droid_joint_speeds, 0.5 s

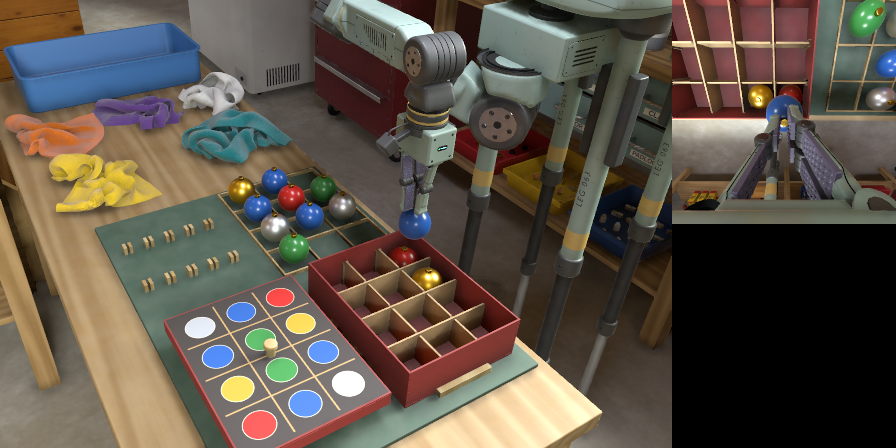R joints 56 112 -62 134 -55 94 84, 496 96 178, -1 -1 -100, 1 -100 1, 8. Torso joints 577. Base. Camera 1076 776 751, -43 -69 -58, -86 52 2

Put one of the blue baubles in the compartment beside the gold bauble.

[-0.78, -0.06, -0.30, -0.21, -0.26, -0.05, 0.49, 0.93, 0.000, 0.000, 0.000, 0.000]
